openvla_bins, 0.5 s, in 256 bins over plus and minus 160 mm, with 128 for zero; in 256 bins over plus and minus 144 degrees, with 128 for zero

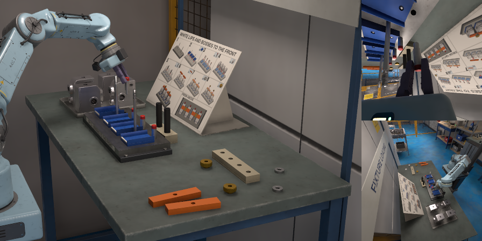R -186 -143 2044, 49 86 12, 34 -32 88, 15. Base. Camera 707, 0 -94 -33

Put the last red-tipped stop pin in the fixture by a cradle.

119 160 147 128 128 128 0 128 128 128
